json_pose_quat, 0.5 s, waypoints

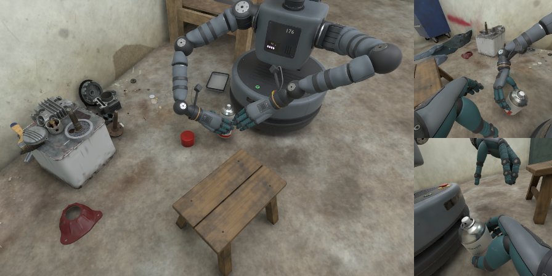R 298 -123 97, -73 24 -64, 27 96 5, 59, tips 14 11 124, 21 85 125, 4 85 125, -13 81 122, -27 81 110. L 345 -12 218, -26 -37 -89, -83 56 1, 92, tips 15 6 124, 21 -100 126, 4 -101 125, -13 -101 122, -28 -100 104. Camera 1088 224 972, -57 -32 -76, -49 87 0
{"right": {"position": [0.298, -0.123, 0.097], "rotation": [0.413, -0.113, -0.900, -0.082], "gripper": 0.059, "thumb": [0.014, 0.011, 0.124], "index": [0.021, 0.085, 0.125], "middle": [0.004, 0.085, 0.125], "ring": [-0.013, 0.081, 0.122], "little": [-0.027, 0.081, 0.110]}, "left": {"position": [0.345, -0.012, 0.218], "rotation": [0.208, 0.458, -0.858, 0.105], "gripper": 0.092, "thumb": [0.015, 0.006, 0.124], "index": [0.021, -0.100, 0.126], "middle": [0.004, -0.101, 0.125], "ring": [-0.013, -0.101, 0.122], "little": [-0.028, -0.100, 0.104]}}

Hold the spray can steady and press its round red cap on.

{"right": {"position": [0.294, -0.125, 0.093], "rotation": [0.486, -0.139, -0.860, -0.078], "gripper": 0.045, "thumb": [0.015, 0.041, 0.119], "index": [0.021, 0.070, 0.124], "middle": [0.004, 0.076, 0.124], "ring": [-0.012, 0.077, 0.122]}, "left": {"thumb": [0.015, 0.007, 0.125], "index": [0.021, -0.099, 0.126], "ring": [-0.013, -0.102, 0.122]}}
